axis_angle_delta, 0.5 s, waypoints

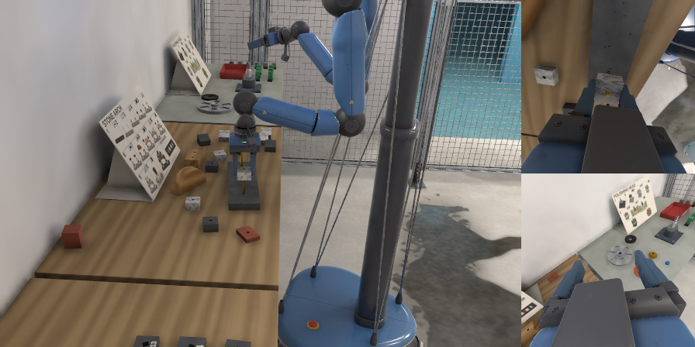R 508 -392 367, 86 -34 -37, -37 -93 0, 94. L 327 294 109, 0 0 -100, -93 -37 0, 43. Base. Camera -150 1674 796, 26 -86 -43, -95 -31 3

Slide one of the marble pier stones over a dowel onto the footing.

right position: 0.0 0.0 0.0
left position: 0.0 0.0 -5.8; gripper: 6.2
base: 0.0 0.0 0.0
